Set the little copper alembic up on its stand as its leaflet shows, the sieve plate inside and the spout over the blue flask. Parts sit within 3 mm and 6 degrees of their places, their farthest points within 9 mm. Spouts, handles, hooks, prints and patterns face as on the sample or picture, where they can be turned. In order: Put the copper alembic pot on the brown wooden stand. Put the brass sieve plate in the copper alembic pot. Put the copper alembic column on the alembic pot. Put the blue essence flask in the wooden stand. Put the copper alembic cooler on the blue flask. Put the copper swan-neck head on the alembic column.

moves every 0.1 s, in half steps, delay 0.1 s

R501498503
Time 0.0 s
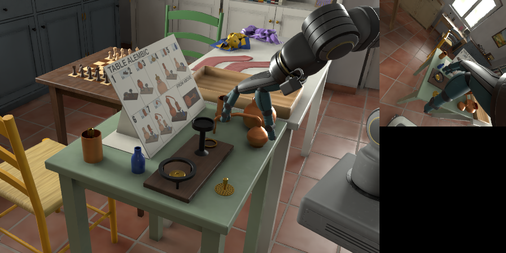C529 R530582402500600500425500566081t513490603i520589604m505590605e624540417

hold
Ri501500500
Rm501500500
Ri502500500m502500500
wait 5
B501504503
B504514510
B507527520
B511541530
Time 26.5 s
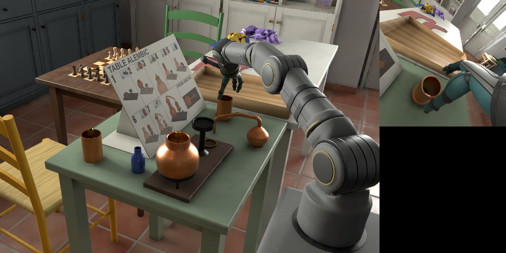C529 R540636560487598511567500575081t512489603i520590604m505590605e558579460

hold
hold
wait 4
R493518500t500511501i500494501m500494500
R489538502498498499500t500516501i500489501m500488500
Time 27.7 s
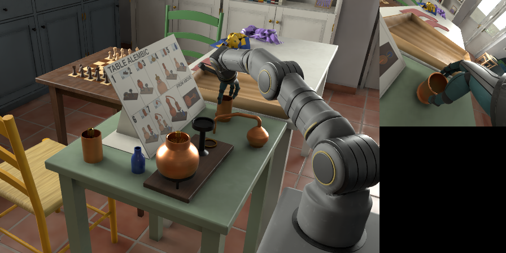C529 R538642561487599511566500575057t513506604i520576606m505576605e557584461

Rt500501500i500502500m500495500
Rt501515499i499495500m500495500
Rt502527495i499487499m500489498
R500496500t503536491i499483498m500485497
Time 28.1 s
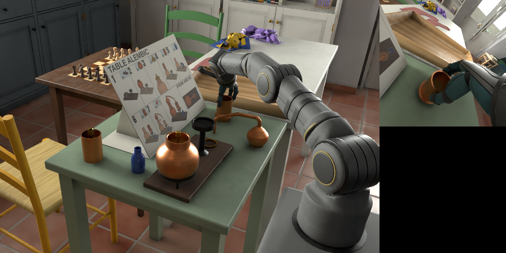C529 R538645561487599511566500575050t513509604i520572606m505571605e557586462

R498478499t502531492i499485498
R497452493t501528493m499486497
R491420477500502500500t501522496i499489499m499489498
R481396455500504500500t501517497i499492499m500491498
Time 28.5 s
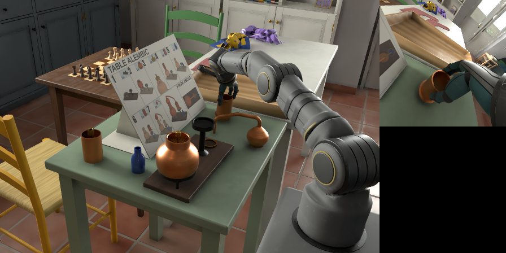C529 R538642561487599511566500575047t513511605i521571605m505571605e557584461

R472388432t501512499i499494500m500494499
R464390412500506500500t500509499i499495500m500495499e501384436
R460400400500506500500t500507499i499496500m500496499
R454410390500506500500t500508499
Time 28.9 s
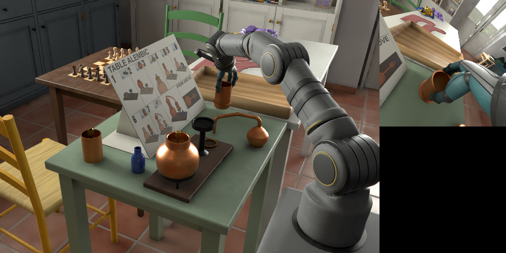C529 R534626552487598512567500574049t513510605i520571605m505572605e556569454

R451420383498506499500t501513499i500494500m500494500
R449428379498506499500t501519498i500491500m500491499
R449434377498508499500t501520497m500490499
R447440375i499490499
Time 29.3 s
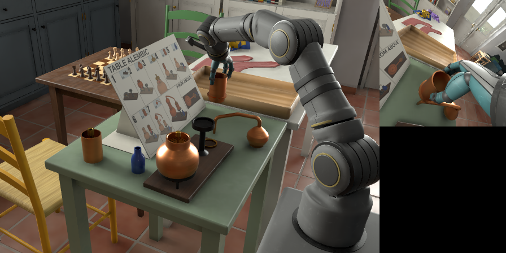C529 R527613534487598512570500571048t513510605i520571606m505572605e556554441

R446446373498508499500
R446450373t501518497m500490498
R446454370498508499500
R444458369t501517497i499492499m500491498
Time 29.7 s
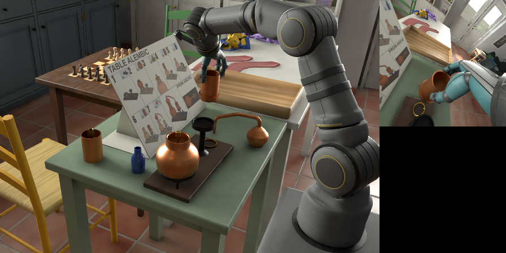C529 R519604514488598513573500569048t512511605i520571605m505571605e557545429

R443466366498508499500t501516498i499493500m500492499
R443472366
R443478366498506499500t501515498m500493499
R443486366498506499500
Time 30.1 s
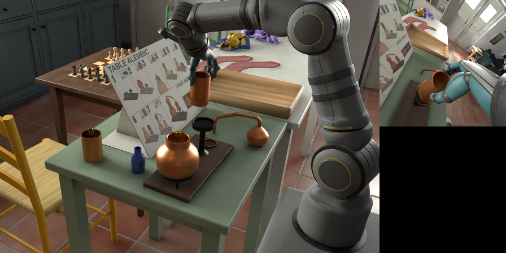C529 R511598493489599513575500566048t512510605i520571605m505571605e559541420

R442502368498506499500t501516498m500492499
R445518374498506499500t501517498
R456538398
R471548431i499492499
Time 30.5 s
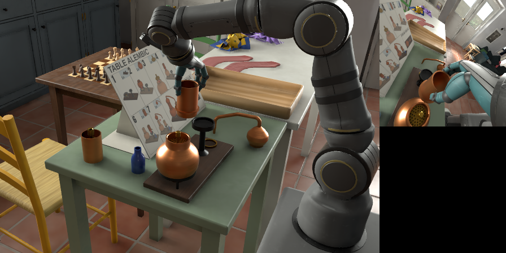C529 R502597472490599513577500564048t512510605i520571606m505571605e558540414

R483540463497502501500m500491498
R493524486
hold
hold
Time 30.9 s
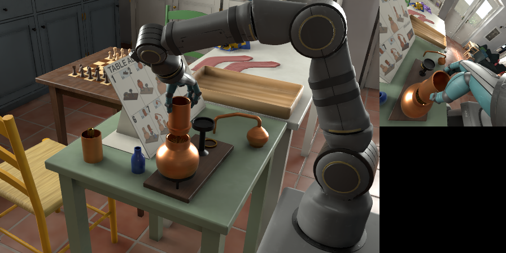C529 R498604463490599513578500563048t512510605i520571605m505571605e556540413

Rt501516498i499493500m500493499
hold
Rt501515498
Rt501516498m500492499
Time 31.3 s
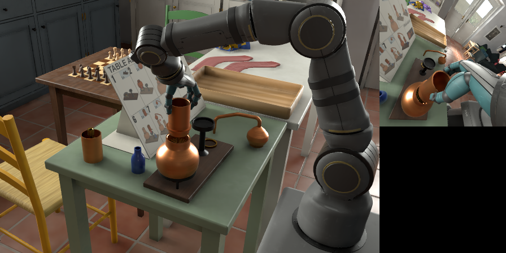C529 R498604463490599512578500562048t512510605i520571605m505571605e556540413

R501498503
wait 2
R501506503501500498500
R500512504
R500518504499500497500e495504511
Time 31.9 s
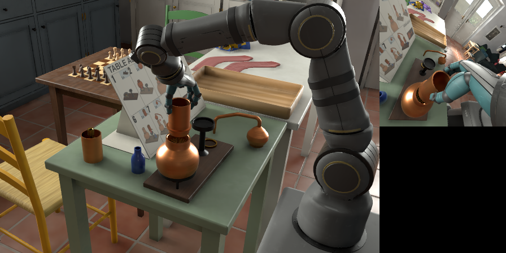C529 R498604463490599512578500562048t512510605i520571605m505571605e556540413

R500520504
R501522503
R500526500
R500530500
